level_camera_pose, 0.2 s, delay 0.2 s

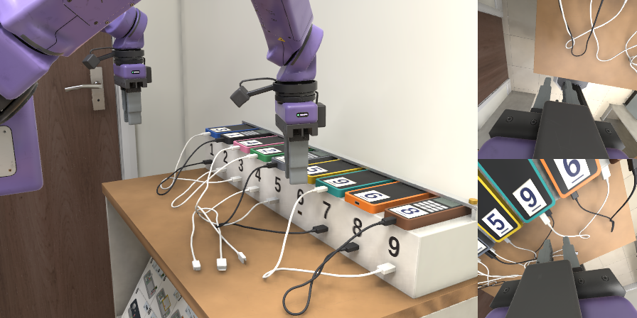R 94 245 769, 4 100 0, 11 0 -99, 23. L -243 214 1097, 0 100 0, 47 0 -88, 26. Base. Camera 387, 0 27 96, 100 0 0
R523561442504600500511500401023 L439554524500600500547500412026 B500500500

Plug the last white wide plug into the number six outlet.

R510562436507600496457499410023
